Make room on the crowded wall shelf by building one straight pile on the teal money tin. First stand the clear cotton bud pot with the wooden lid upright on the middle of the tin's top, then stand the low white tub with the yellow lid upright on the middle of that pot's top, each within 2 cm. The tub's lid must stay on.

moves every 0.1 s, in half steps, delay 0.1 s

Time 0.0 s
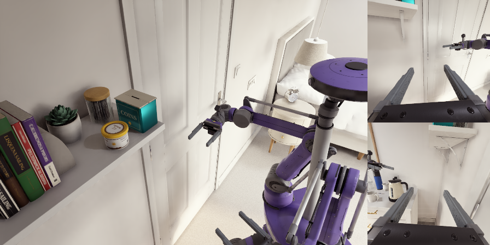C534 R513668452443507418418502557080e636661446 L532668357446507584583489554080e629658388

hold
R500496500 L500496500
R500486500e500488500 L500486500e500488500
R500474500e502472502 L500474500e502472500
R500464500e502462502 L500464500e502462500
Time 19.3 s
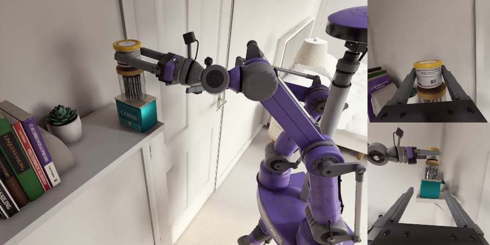C534 R493595435439477424422499563080e632621458 L460555404406479527528500596061e598623380

L502512500
L500506500500500498500
hold
hold
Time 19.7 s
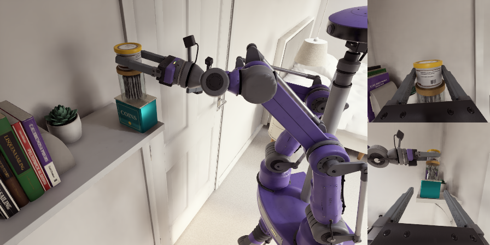C534 R493595435439477424422499563080e631621458 L460557404406479527528500596061e600622380

hold
L500502498500500500519
hold
hold
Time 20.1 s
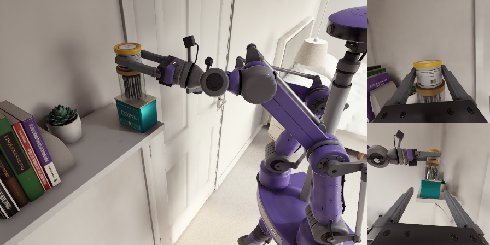C534 R493595435439477424422499563080e632621458 L460557404406479527528500596064e600622380

L500500500
L506500500
L516500496
L532500491
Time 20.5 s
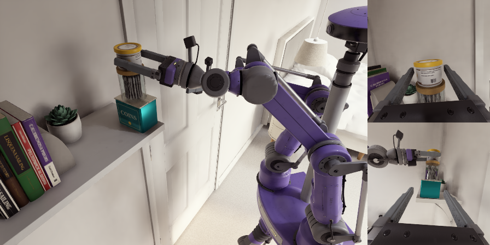C534 R493595435439477424422499563080e632621458 L461557404406479527528500596080e601622380

L550500487
L566500481
L578502476
L580510474
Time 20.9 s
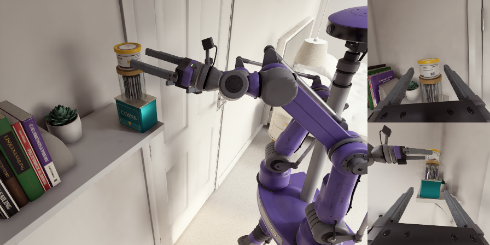C534 R493595435439477424422499563080e631621458 L473557400406479527528500596080e615619379

L573522471
L561532469
L547540469
L532538475
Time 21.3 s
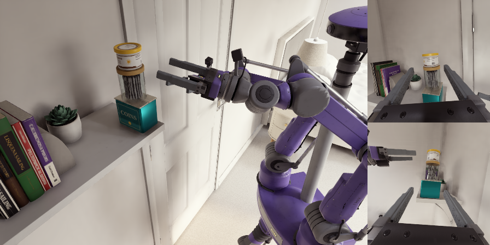C534 R493595435439477424422499563080e631621458 L488563394406479527528500596080e635618378

L520530482
L510518490
hold
L500502500
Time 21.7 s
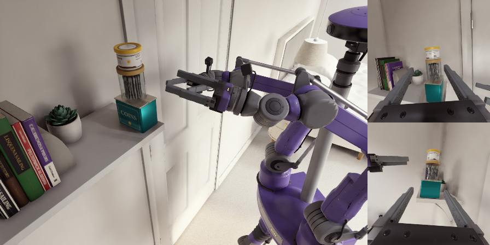C534 R493595435439477424422499563080e631621458 L492568390406479527528500596080e643620380

hold
hold
hold
hold
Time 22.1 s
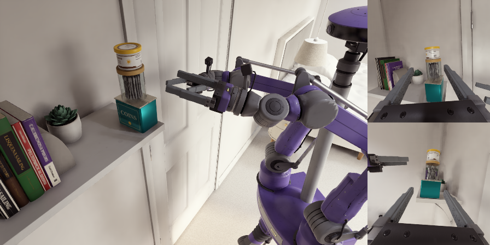C534 R493595435439477424422499563080e631621458 L492568390406479527528500596080e644620380

hold
hold
hold
hold
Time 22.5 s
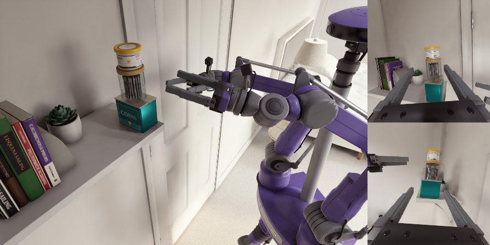C534 R493595435439477424422499563080e632621458 L492568390406479527528500596080e643620380

hold
hold
hold
hold
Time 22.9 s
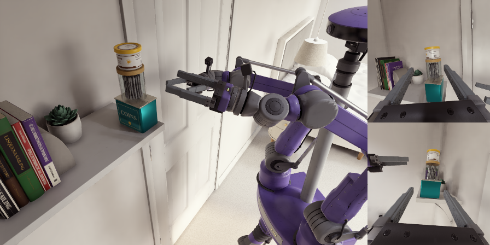C534 R493595435439477424422499563080e631621458 L492568390406479527528500596080e643620380

hold
hold
hold
hold
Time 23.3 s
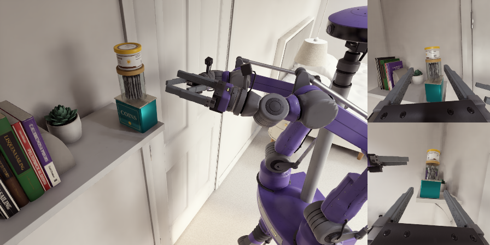C534 R493595435439477424422499563080e631621458 L492568390406479527528500596080e643620380

done
